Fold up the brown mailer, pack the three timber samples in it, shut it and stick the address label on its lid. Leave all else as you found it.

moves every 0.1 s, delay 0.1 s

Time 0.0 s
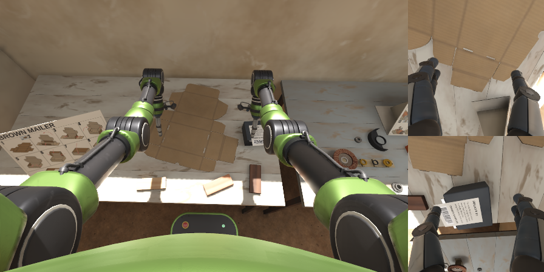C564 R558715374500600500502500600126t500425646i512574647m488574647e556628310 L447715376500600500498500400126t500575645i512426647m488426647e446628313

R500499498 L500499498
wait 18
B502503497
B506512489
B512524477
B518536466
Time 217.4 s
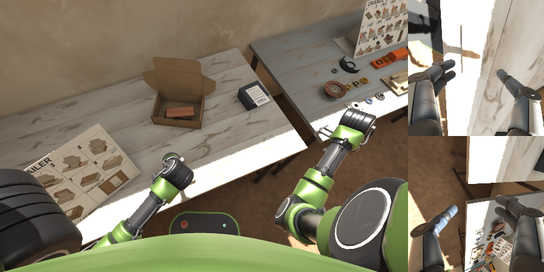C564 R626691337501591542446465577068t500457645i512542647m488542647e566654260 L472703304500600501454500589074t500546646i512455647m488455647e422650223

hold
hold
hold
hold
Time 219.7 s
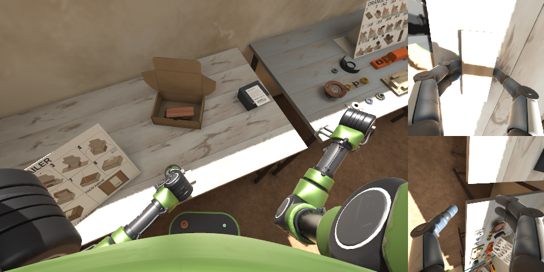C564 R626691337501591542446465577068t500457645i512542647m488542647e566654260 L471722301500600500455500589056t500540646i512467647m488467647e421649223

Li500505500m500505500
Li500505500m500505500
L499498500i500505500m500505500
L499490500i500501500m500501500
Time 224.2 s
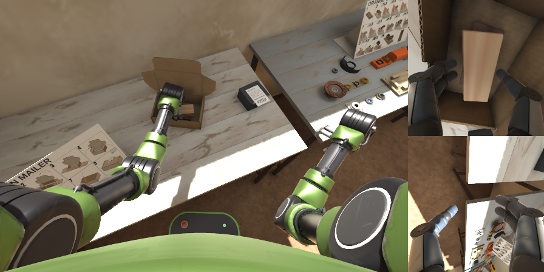C564 R626691337501591542446465577068t500457645i512542647m488542647e565654259 L467713390500600500491500600069t500544646i512458647m488458646e452646288

R488493505503488497500t500509501i500492500m500492500 L499486499
R476487511505476495500t500512501i500488500m500488500 L499472499
R466482516508466493500t500507500i500493500m500493500 L499460499
R463480517508463492500t500507499i500494499m500494499 L500456498500499499500t500496500i500504500m500504500
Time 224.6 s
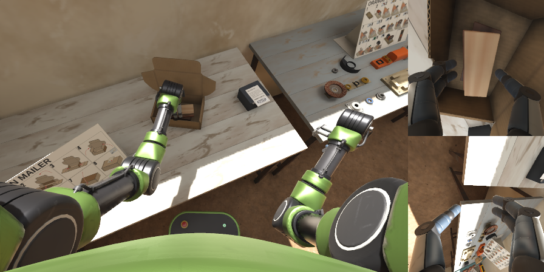C564 R620688340496589546430464562050t500466646i512534647m488534647e563655256 L467707390500600500492500600069t500544646i512458647m488458646e452646287

R462480517509463492500t500503500i500497500m500497500 L505450495500499495500t500488500i500512500m500512500
R463480518509463492500t500507499i500495499m500495499 L510444492500500490500
R463480518509463492500t500514496i500489498m500489498 L513439491501500486500t500497499i500503500m500503500
R463480518509463492500t500499500i500499500m500499500 L515437491501500485500t500489498i500509499m500509499
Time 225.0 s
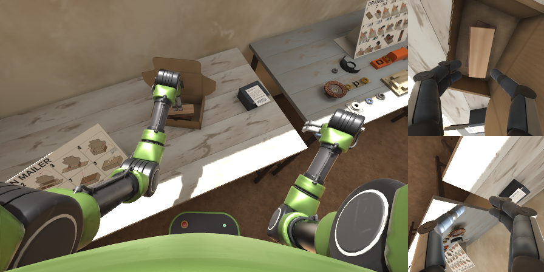C564 R606681347481585549407469519032t500476643i512526645m488526645e559655252 L470687388511599501491500600050t500534645i512467647m488467646e451647286

R463480518509463492500 L515436493501500484500t500496499i500503500m500502500
R463480518509463492500 L516435495500500483500t500488498i500509499m500508499
R464480519509462492500 L515435498500500483500t500502501i500499501m500499501
R464480519509462492500 L515435500500500483500i500498500
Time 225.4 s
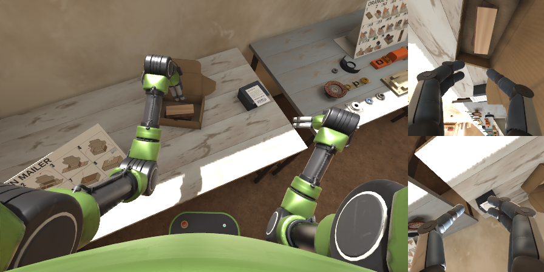C564 R594674353468583546406478475043t500469645i512530646m488529646e558655251 L476665387529596502491501600037t500527645i512473647m488472646e450646289

R464479519509463492500 L515436502501500483500
R463479518509463492500 L515436503501500483500
R463480518509463493500 L515436503501500483500
R464481518508464493500 L514437502500500484500
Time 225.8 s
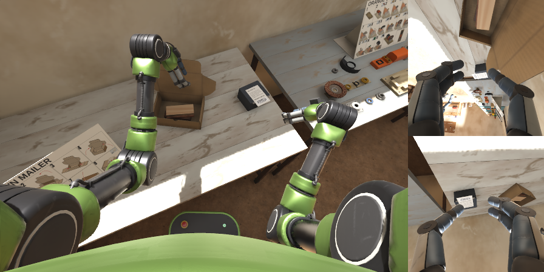C564 R581668359457582538424490436044t500469645i512530646m488530646e559655254 L482644388547588503491501600043t500531646i512470646m488470647e450642296

R470484515507470494500 L512448500500500486500
R478487511506477495500 L508461498500500490500
R487492506 L504478497500500494500
R494495502502494499500
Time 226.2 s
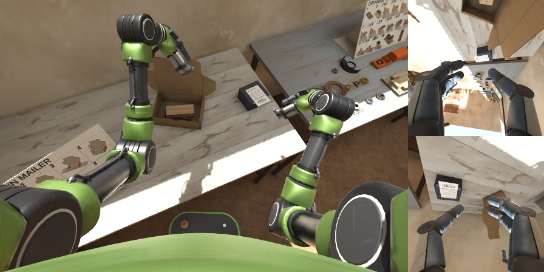C564 R574664363453582532442498419044t500469645i512530646m488530646e560654258 L485632388556583503491502600043t500531646i512470646m488470647e449639301

hold
L500499499
hold
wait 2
B501501500
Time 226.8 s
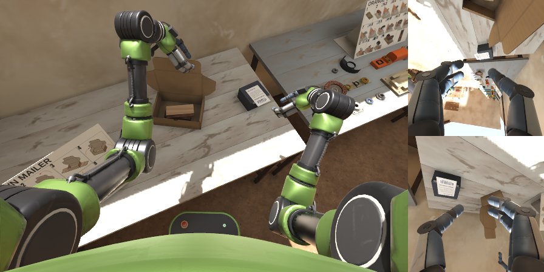C564 R574664363453582532442498418044t500469645i512530646m488530646e560654259 L485632388557582503491502600043t500531646i512470646m488470647e449639301

B505506503
B513516509
B522528515
L493501503500500499500 B530538520
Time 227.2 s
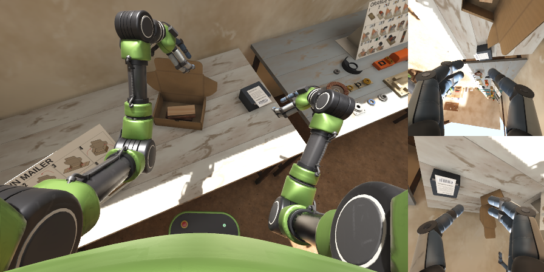C563 R573664365452582532442498418044t500469645i512530646m488530646e558655261 L484631389556583504491502600043t500531646i512470646m488470647e446639303

R493500503 B536546523
B539550525
B539550525
B536546524
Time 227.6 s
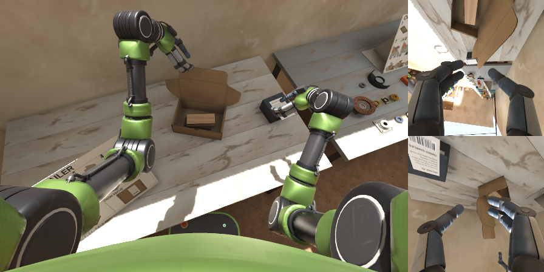C564 R574664363453583531442498418044t500469645i512530646m488530646e558654261 L485632388557582503491502600043t500531646i512470646m488470647e446638302

L504497494 B531539521
B523530516
B515518510
hold
